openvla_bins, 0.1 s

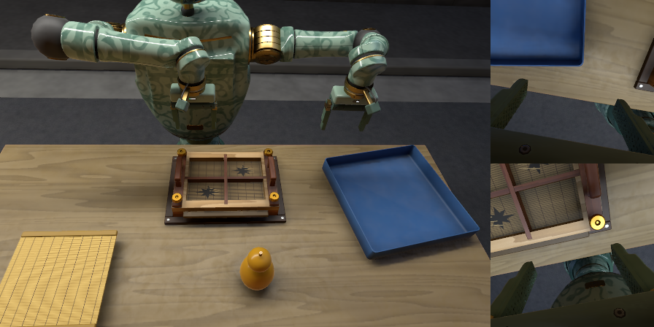R -139 -111 906, -5 65 76, -100 1 -8, 89. L 279 -109 925, -5 65 76, -100 -2 -5, 101. Base. Camera 800, 5 -65 -76

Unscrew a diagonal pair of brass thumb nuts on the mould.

127 129 129 128 129 129 113 122 134 125 126 148 152 141 128 128 128
